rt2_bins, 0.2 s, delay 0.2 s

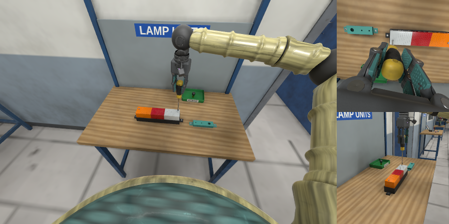R 673 7 262, 0 -1 -100, 24 97 -1, 32. Camera 130 8 656, 68 7 -73, 10 -99 0

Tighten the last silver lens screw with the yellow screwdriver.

0 128 128 128 127 128 207 202
